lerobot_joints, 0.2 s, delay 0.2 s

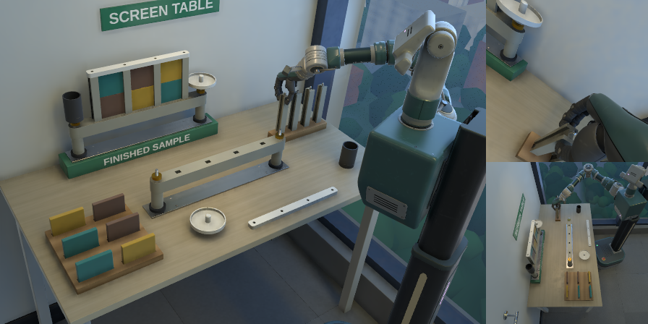R joints 108 63 -118 100 -120 56 -115, 608 -325 171, 3 -1 -100, 96 -29 3, 21, tips 15 27 124, 23 63 126, 6 64 125, -10 40 62, -21 39 56. Torso joints 640. Base. Camera -256 1100 1073, 47 -66 -58, -78 -62 7
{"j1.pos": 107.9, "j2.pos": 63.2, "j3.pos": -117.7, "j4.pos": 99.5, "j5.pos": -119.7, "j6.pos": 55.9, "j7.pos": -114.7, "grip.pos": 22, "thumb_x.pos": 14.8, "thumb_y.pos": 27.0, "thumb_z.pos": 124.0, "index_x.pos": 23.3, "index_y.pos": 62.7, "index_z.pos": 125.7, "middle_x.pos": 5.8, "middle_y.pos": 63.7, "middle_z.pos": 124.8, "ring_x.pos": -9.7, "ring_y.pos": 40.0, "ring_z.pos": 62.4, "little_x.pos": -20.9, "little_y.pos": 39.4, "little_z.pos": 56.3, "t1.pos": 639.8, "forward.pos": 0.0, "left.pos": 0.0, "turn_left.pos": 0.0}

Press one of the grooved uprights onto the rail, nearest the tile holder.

{"j1.pos": 114.1, "j2.pos": 59.8, "j3.pos": -116.3, "j4.pos": 101.1, "j5.pos": -114.5, "j6.pos": 62.7, "j7.pos": -114.6, "grip.pos": 6, "thumb_x.pos": 16.6, "thumb_y.pos": 43.2, "thumb_z.pos": 119.4, "index_x.pos": 21.9, "index_y.pos": 52.4, "index_z.pos": 122.7, "middle_x.pos": 6.2, "middle_y.pos": 56.0, "middle_z.pos": 122.0, "ring_x.pos": -9.6, "ring_y.pos": 40.0, "ring_z.pos": 58.4, "little_x.pos": -20.6, "little_y.pos": 39.8, "little_z.pos": 52.9, "t1.pos": 640.2, "forward.pos": 0.0, "left.pos": 0.0, "turn_left.pos": 0.0}
